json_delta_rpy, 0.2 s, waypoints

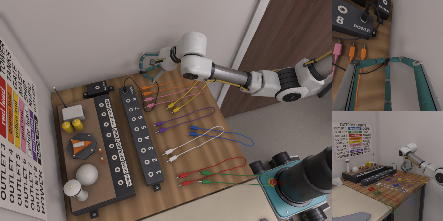R 594 -584 37, 43 -47 -78, -38 -87 31, 20, tips 0 -17 199, 14 8 199, -14 8 200. Base. Camera 756 39 802, -20 -47 -86, -95 32 5

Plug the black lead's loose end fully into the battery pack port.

{"arm": {"position": {"x": 0.4, "y": -6.5, "z": -12.3}, "rotation": {"roll": 0.1, "pitch": 0.1, "yaw": -0.5}, "grip": 0.12, "thumb": {"thumb_x": 0.0, "thumb_y": -0.5, "thumb_z": -0.3}, "index": {"index_x": 0.1, "index_y": 0.0, "index_z": 0.0}, "middle": {"middle_x": 0.7, "middle_y": 0.0, "middle_z": 0.1}}, "base": {"forward": -0.1, "left": 0.0, "turn_left": 0.0}}
